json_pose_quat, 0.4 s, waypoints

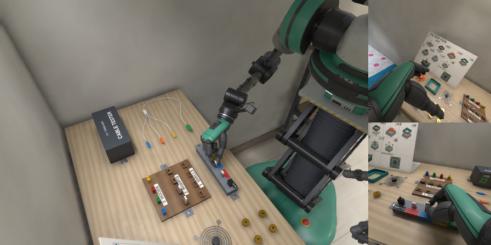R 473 -145 40, 26 50 -82, 96 -25 15, 0, tips 18 51 121, 15 60 126, 7 45 63, -10 43 56, -22 41 51. L 470 193 284, 45 -66 -60, -81 -59 4, 96, tips 15 12 123, 21 -106 124, 4 -106 125, -13 -107 122, -28 -104 102. Base. Camera 847 171 737, -42 -55 -73, -78 63 -2
{"right": {"position": [0.473, -0.145, 0.040], "rotation": [0.119, -0.741, -0.601, -0.274], "gripper": 0.000, "thumb": [0.018, 0.051, 0.121], "index": [0.015, 0.060, 0.126], "middle": [0.007, 0.045, 0.063], "ring": [-0.010, 0.043, 0.056], "little": [-0.022, 0.041, 0.051]}, "left": {"position": [0.470, 0.193, 0.284], "rotation": [0.221, 0.800, -0.398, 0.391], "gripper": 0.096, "thumb": [0.015, 0.012, 0.123], "index": [0.021, -0.106, 0.124], "middle": [0.004, -0.106, 0.125], "ring": [-0.013, -0.107, 0.122], "little": [-0.028, -0.104, 0.102]}, "base": [0.000, 0.000, 0.000]}

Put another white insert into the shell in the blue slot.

{"right": {"position": [0.472, -0.145, 0.028], "rotation": [0.122, -0.743, -0.601, -0.268], "thumb": [0.019, 0.080, 0.103], "index": [0.028, 0.009, 0.089], "ring": [-0.010, 0.043, 0.055]}, "left": {"position": [0.471, 0.193, 0.283], "rotation": [0.221, 0.800, -0.398, 0.390]}}
